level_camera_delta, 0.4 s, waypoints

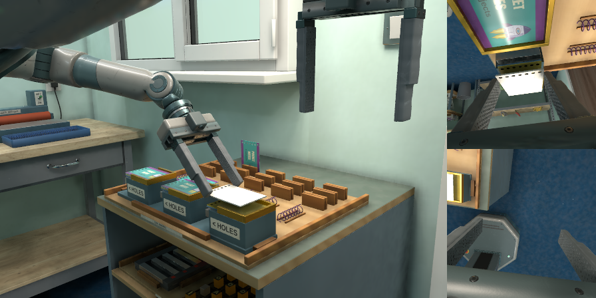R 169 70 529, 0 100 0, 69 0 -73, 128. L -11 252 761, 48 71 -52, 73 1 68, 74. Base. Camera 360, -1 23 97, 100 3 0

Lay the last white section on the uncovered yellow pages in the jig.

R500500500 L501504499504500502498 B500500500
